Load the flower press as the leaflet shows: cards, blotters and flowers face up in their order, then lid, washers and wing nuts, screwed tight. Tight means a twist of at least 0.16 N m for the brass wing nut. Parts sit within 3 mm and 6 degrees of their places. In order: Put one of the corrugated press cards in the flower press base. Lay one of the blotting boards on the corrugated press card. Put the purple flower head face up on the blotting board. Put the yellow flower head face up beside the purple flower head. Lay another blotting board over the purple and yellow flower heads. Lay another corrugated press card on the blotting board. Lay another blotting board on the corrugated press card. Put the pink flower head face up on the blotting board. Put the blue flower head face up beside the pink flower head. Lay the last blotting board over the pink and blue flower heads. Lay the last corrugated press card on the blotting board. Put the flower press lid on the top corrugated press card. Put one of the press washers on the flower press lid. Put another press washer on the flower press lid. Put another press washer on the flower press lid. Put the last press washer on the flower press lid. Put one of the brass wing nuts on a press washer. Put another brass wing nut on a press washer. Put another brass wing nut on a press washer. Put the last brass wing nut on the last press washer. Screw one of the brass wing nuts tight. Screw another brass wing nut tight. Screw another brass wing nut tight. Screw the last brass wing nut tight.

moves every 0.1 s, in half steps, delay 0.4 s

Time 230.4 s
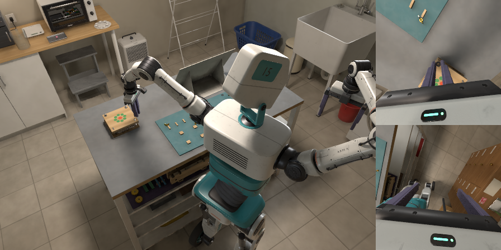C545 R657722476500600500575500434128e653669402 L417786561501600501480501402016e457675515

L456518484498460502500
L481522494498476502500
L496520498500488502500
L500520500500494502500
L500518500
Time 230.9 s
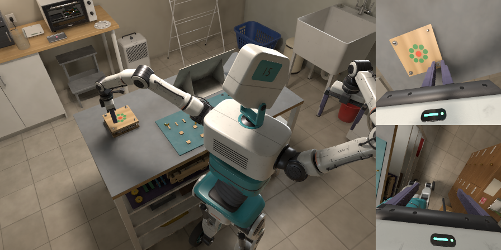C545 R657722476500600500575500434128e653669402 L389786549502600501540500409016e448687517

L500518500
L500514500
L500508500
L500502500
hold
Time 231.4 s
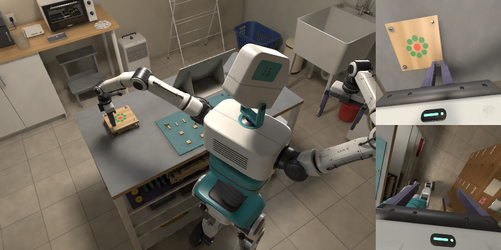C545 R657722476500600500575500434128e653669402 L386791548501600501552500415016e447690519

L500500500
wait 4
L496502498
L494502497
L492504495
L493506495
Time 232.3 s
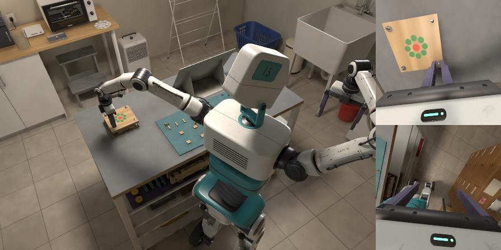C545 R657722476500600500575500434128e653669402 L386793548500600501552500414016e446691519

L496508498
L498510500
L500510500
L500510500
L500512500
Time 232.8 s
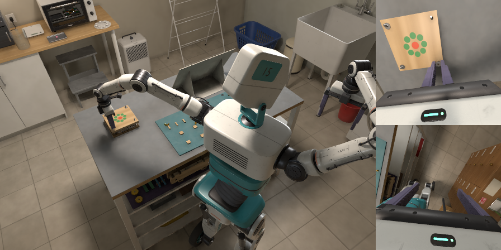C545 R657722476500600500575500434128e653669402 L385795547500600501552500415016e445693519

L500512500
L500510500
L500508498500500500512
hold
L500502500
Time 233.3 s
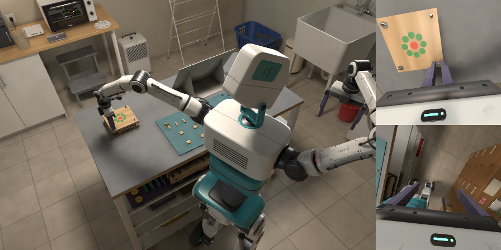C545 R657722476500600500575500434128e653669402 L385798547500600501552500414016e445694519

hold
hold
hold
L500474500e503488490
L504450504500500500522
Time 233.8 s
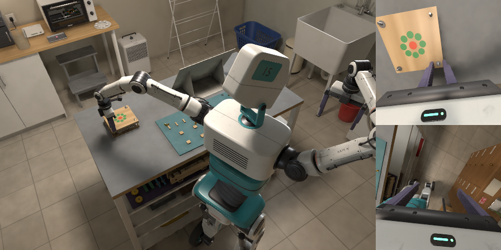C545 R657722476500600500575500434128e653669402 L385799547500600501552500414028e444695519

L523438512500502500500
L551444528500506500500
L576460541500508500500
L589480548500508498500
L565502536500506498500
L532516519
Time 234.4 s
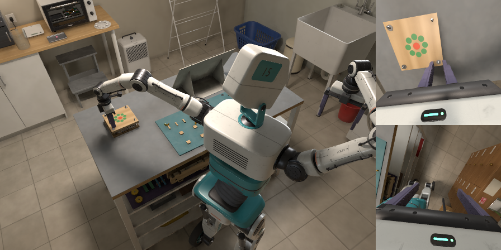C545 R657722476500600500575500434128e653669402 L387790548500600501551500414036e447690518

L511516507
hold
hold
hold
L500500500500502500500 B498500495
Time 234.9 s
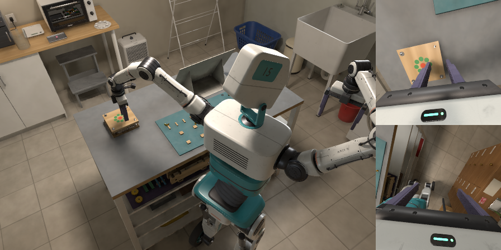C545 R657722476500600500575500434128e653669402 L403786558500600500546500411050e456679521

B492500481
R500500498 B484501463
L500500500 B478501449
L500500500 B476501444
R500500498 B478501447
